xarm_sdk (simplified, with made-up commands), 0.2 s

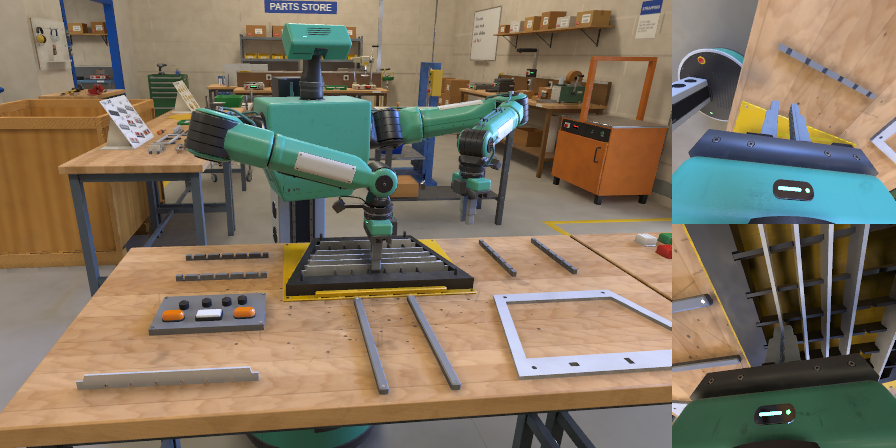R 541 2 39, 0 0 -100, -97 25 0, 3. L 450 320 88, 0 0 -100, 100 0 0, 16. Base. Camera 1454 -451 509, -88 34 -34, 35 94 1
right.set_servo_cartesian([540.7, 2.2, 38.9, -179.7, -0.1, -104.6])
right.set_gripper_position(23)
left.set_servo_cartesian([450.4, 320.5, 88.3, 180.0, 0.0, 89.9])
left.set_gripper_position(124)
base.move(0.0, 0.0, 0.0)

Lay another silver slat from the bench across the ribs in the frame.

right.set_servo_cartesian([540.7, 2.1, 38.0, -179.7, -0.1, -104.6])
right.set_gripper_position(152)
left.set_servo_cartesian([450.4, 320.5, 88.2, 180.0, -0.1, 89.9])
